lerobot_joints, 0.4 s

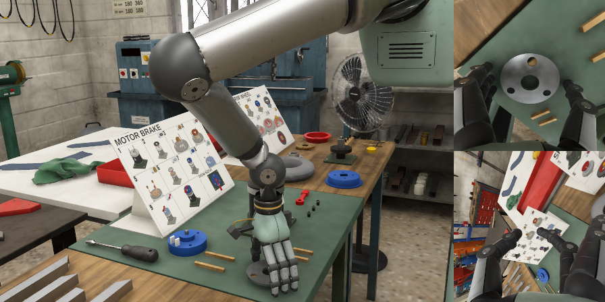R joints 127 59 -120 139 -68 -36 -45, 554 -258 441, 78 -3 -62, -55 -52 -66, 25, tips 0 -22 145, 23 101 131, 0 20 147, -23 100 132. L joints 69 45 -126 118 -48 -35 -65, 290 220 18, 0 0 -100, 77 -63 0, 119, tips 0 69 145, 23 -68 147, 0 -67 146, -23 -67 147. Torso joints 903. Base. Camera -50 987 543, 47 -84 -28, -88 -48 -5
{"right_j1.pos": 127.4, "right_j2.pos": 58.5, "right_j3.pos": -119.6, "right_j4.pos": 139.3, "right_j5.pos": -67.9, "right_j6.pos": -36.1, "right_j7.pos": -45.0, "right_grip.pos": 20, "right_thumb_x.pos": 0.0, "right_thumb_y.pos": -21.8, "right_thumb_z.pos": 145.3, "right_index_x.pos": 23.0, "right_index_y.pos": 100.8, "right_index_z.pos": 130.8, "right_middle_x.pos": 0.0, "right_middle_y.pos": 20.5, "right_middle_z.pos": 147.0, "right_ring_x.pos": -23.0, "right_ring_y.pos": 100.0, "right_ring_z.pos": 131.5, "left_j1.pos": 69.0, "left_j2.pos": 44.9, "left_j3.pos": -125.9, "left_j4.pos": 117.8, "left_j5.pos": -48.1, "left_j6.pos": -35.3, "left_j7.pos": -65.2, "left_grip.pos": 94, "left_thumb_x.pos": 0.0, "left_thumb_y.pos": 69.2, "left_thumb_z.pos": 144.8, "left_index_x.pos": 23.0, "left_index_y.pos": -67.7, "left_index_z.pos": 146.6, "left_middle_x.pos": 0.0, "left_middle_y.pos": -67.1, "left_middle_z.pos": 146.5, "left_ring_x.pos": -23.0, "left_ring_y.pos": -67.4, "left_ring_z.pos": 147.0, "t1.pos": 903.2, "forward.pos": 0.0, "left.pos": 0.0, "turn_left.pos": 0.0}

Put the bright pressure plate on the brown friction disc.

{"right_j1.pos": 127.4, "right_j2.pos": 58.5, "right_j3.pos": -119.6, "right_j4.pos": 139.3, "right_j5.pos": -67.9, "right_j6.pos": -36.2, "right_j7.pos": -45.0, "right_grip.pos": 20, "right_thumb_x.pos": 0.0, "right_thumb_y.pos": -21.9, "right_thumb_z.pos": 145.3, "right_index_x.pos": 23.0, "right_index_y.pos": 102.6, "right_index_z.pos": 129.1, "right_middle_x.pos": 0.0, "right_middle_y.pos": 20.5, "right_middle_z.pos": 147.0, "right_ring_x.pos": -23.0, "right_ring_y.pos": 103.3, "right_ring_z.pos": 128.3, "left_j1.pos": 69.0, "left_j2.pos": 45.0, "left_j3.pos": -125.9, "left_j4.pos": 117.9, "left_j5.pos": -48.0, "left_j6.pos": -35.4, "left_j7.pos": -65.3, "left_grip.pos": 78, "left_thumb_x.pos": 0.0, "left_thumb_y.pos": 60.4, "left_thumb_z.pos": 145.0, "left_index_x.pos": 23.0, "left_index_y.pos": -54.7, "left_index_z.pos": 146.7, "left_middle_x.pos": 0.0, "left_middle_y.pos": -54.3, "left_middle_z.pos": 146.5, "left_ring_x.pos": -23.0, "left_ring_y.pos": -57.5, "left_ring_z.pos": 146.1, "t1.pos": 903.3, "forward.pos": 0.0, "left.pos": 0.0, "turn_left.pos": 0.0}
